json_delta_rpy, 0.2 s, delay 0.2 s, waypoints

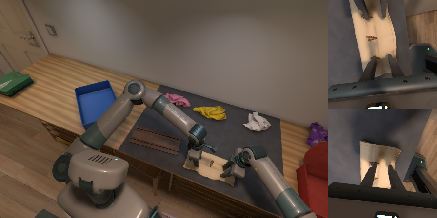R 498 -342 934, 3 20 -98, -99 -15 -6, 39. L 476 -202 932, 9 -18 -98, -99 -14 -6, 39. Base. Camera -1 -242 1820, 59 33 -74, 52 -85 3

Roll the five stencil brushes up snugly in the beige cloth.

{"right": {"position": {"x": -18.7, "y": -17.3, "z": 5.0}, "rotation": {"roll": -5.7, "pitch": 1.3, "yaw": -0.5}}, "left": {"position": {"x": -23.2, "y": 9.2, "z": 5.0}, "rotation": {"roll": 5.0, "pitch": 2.8, "yaw": 0.4}}, "base": {"forward": -0.1, "left": 0.0, "turn_left": 0.0}}
